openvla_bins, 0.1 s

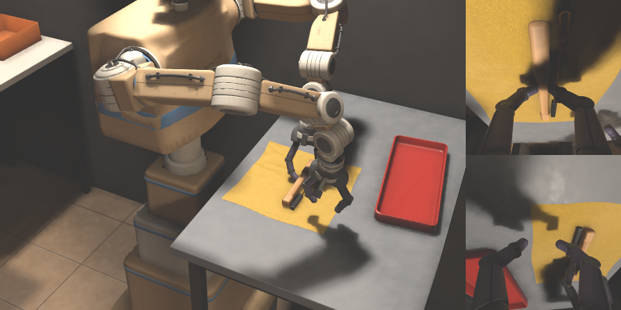R 225 117 1429, 4 66 75, -87 -34 35, 46, tips 0 -34 146, 0 29 146. L 183 60 1560, -12 92 38, 88 27 -39, 13, tips 0 15 146, 0 -15 147. Base. Camera 984, -1 -81 -58

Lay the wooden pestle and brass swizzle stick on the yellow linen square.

128 128 128 128 128 128 80 128 130 127 128 125 127 128 127 128 128 128 128 1 128 131 129 128 124 129 128 128 128
